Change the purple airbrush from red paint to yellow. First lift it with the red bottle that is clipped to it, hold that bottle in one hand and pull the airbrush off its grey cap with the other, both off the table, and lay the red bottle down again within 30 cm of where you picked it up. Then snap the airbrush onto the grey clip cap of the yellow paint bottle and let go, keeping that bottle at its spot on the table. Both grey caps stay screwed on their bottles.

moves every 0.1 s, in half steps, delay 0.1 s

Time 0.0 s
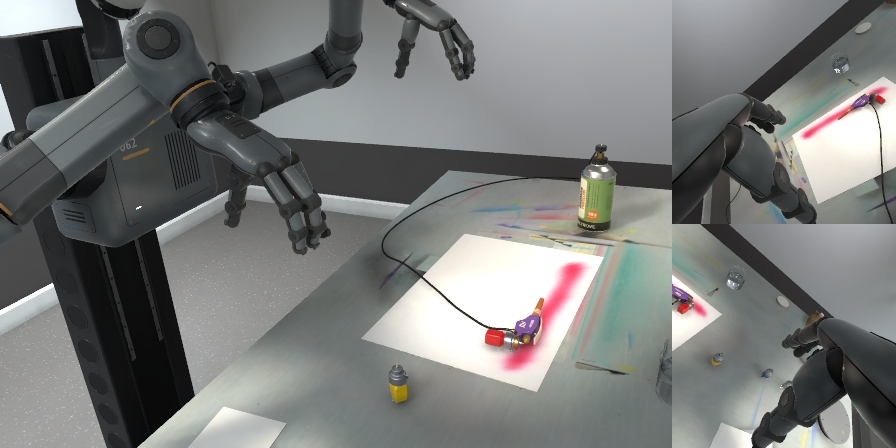C524 R475569402499600500586501449096t517487622i529606624m506607625r482607621e379566390 L538547514500600499414500550096t517513622i529394623m506393625r482393621e492553597

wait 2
Rr501490501
Rr504458495
Rr505437468
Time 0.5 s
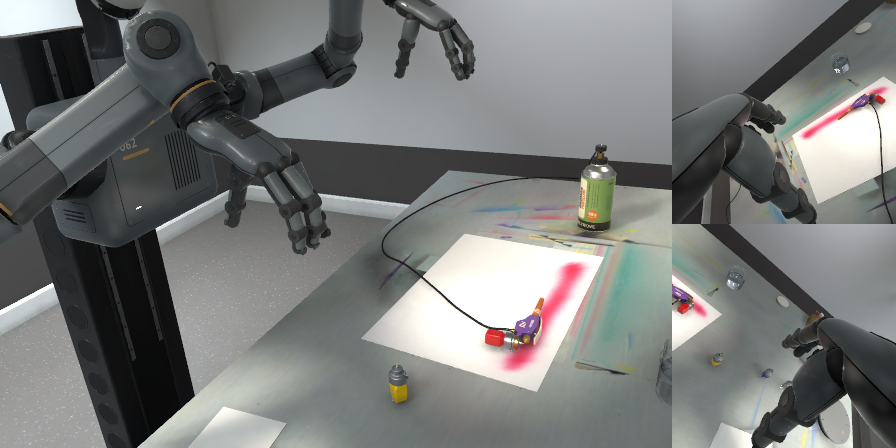C524 R475569402499600500586501449096t517487622i529606624m506607625r483599622e379566390 L538547514500600499414500550096t517513622i529394623m506393625r482393621e492553597

Rr503451449
Rr501479456
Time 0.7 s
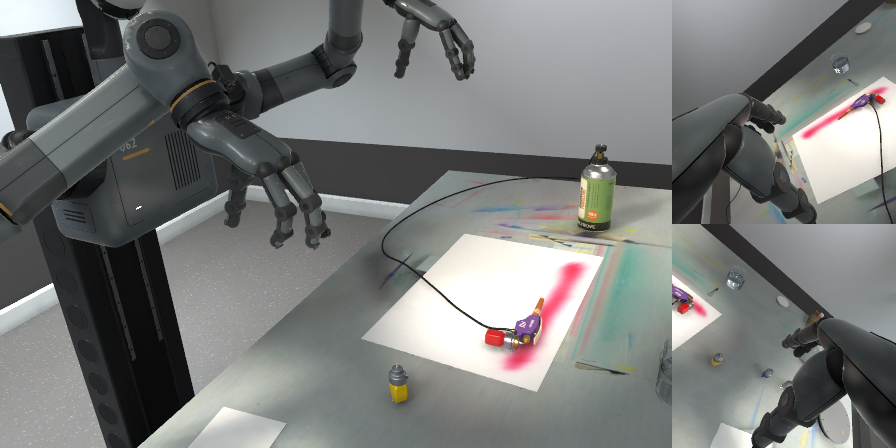C524 R475569402499600500586501449096t517487622i529606624m506607625r487549601e379566390 L538547514500600499414500550096t517513622i529394623m506393625r482393621e492553597

Rr500497478
Rr500500492
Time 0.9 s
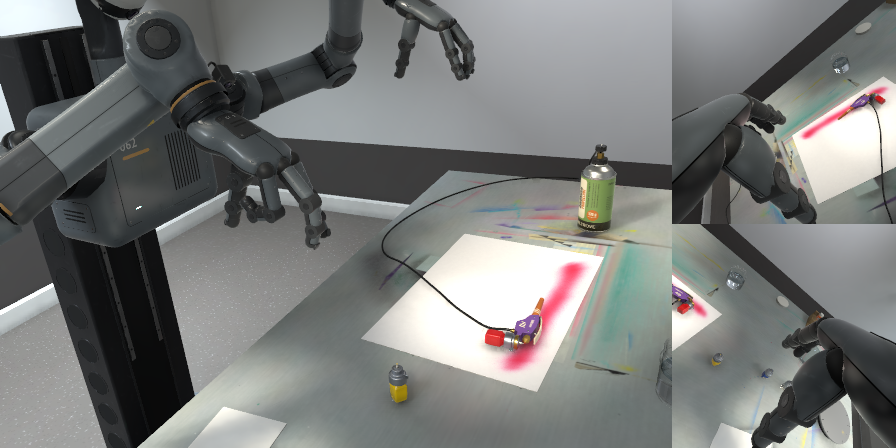C524 R475569402499600500586501449096t517487622i529606624m506607625r487540571e379566390 L538547514500600499414500550096t517513622i529394623m506393625r482393621e492553597

Rr500500497 Lm500501500r500501500
R506504503500496500500t500506502i499494501m500494500 Lt500495502i499506501m500506500r501506500
